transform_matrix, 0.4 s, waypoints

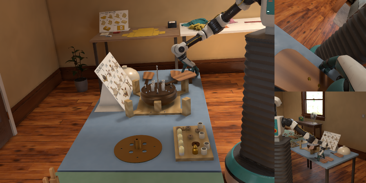R 166 -567 780, 8 -7 -99, -70 70 -10, 93, tips 15 -7 124, 24 100 125, 6 101 125, -10 40 66, -21 39 59. Base. Camera 1677 866 1524, -54 -75 -38, -79 61 -9
matrix: -0.706 -0.704 0.076 0.166 -0.708 0.702 -0.071 -0.567 -0.003 -0.104 -0.995 0.780; gripper: 0.093; thumb: 0.015 -0.007 0.124; index: 0.024 0.100 0.125; middle: 0.006 0.101 0.125; ring: -0.010 0.040 0.066; little: -0.021 0.039 0.059
base: 0.000 0.000 0.000

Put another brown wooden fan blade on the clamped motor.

matrix: -0.714 -0.696 0.081 0.166 -0.701 0.709 -0.080 -0.567 -0.002 -0.114 -0.993 0.778; gripper: 0.058; thumb: 0.015 0.007 0.125; index: 0.024 0.091 0.125; middle: 0.007 0.085 0.125; ring: -0.010 0.040 0.065; little: -0.021 0.039 0.060
